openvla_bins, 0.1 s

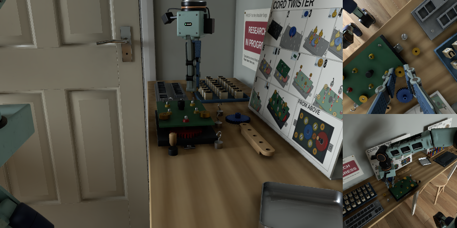R 59 -85 823, 2 95 31, 34 -30 89, 22. Base. Camera 261, -2 -95 -30

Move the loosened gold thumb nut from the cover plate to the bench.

132 127 132 129 166 140 25 128 128 128
